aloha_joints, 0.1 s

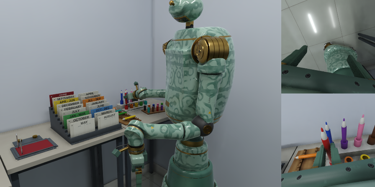R joints -24 11 26 110 -31 -47 81, 299 -590 918, 51 -81 -30, -84 -54 3, 15. L joints 2 -1 2 98 39 -119 38, 355 247 775, 0 0 -100, 0 -100 0, 110. Torso joints 413. Base. Camera 474 1032 1321, -17 -96 -23, -98 18 -1
[0.042, -0.017, 0.033, 1.708, 0.685, -2.072, 0.666, 1.00, -0.415, 0.189, 0.462, 1.926, -0.543, -0.820, 1.414, 0.13, 0.413, 0.000, 0.000, 0.000]

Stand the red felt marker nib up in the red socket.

[0.042, -0.017, 0.033, 1.708, 0.685, -2.072, 0.666, 1.00, -0.385, 0.149, 0.480, 1.895, -0.634, -0.785, 1.472, 0.00, 0.413, 0.000, 0.000, 0.000]
